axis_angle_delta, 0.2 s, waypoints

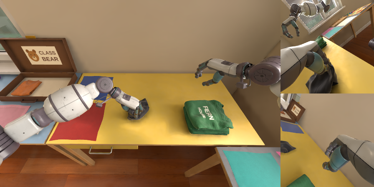R 681 -330 1009, 30 17 -94, 82 46 35, 32, tips 21 32 154, 30 84 155, 6 84 154. L 572 28 824, -5 -23 -97, 21 95 -23, 0, tips 17 -49 152, 30 -61 154, 5 -60 154. Base. Head 0 48. Camera 203 0 1423, 67 0 -74, 0 -100 0

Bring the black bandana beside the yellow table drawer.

right position: 0.0 0.0 0.0; rotation: -0.93 0.24 -0.26 0.1; thumb: 0.0 0.0 0.0; middle: 0.0 0.0 0.1
left position: -2.1 0.5 -1.3; rotation: 0.45 0.00 0.89 2.2; gripper: 0.0; thumb: 0.5 -1.4 -0.4; index: -0.1 1.0 -0.4; middle: 0.1 0.5 -0.2
base: 0.0 0.0 0.0
head: 0.1 0.0
